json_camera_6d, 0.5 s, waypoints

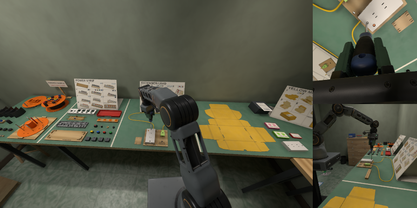R -41 77 734, 14 82 56, -62 52 -60, 31. Base. Camera 745, 0 -76 -66
{"arm": {"position": [-0.041, 0.077, 0.734], "rotation": [0.776, 0.264, -0.573, -0.615, 0.516, -0.596], "gripper": 0.031}, "base": [0.000, 0.000, 0.000]}

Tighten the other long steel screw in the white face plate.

{"arm": {"position": [-0.042, 0.076, 0.734], "rotation": [0.864, -0.441, 0.245, 0.480, 0.571, -0.666], "gripper": 0.022}, "base": [0.000, 0.000, 0.000]}
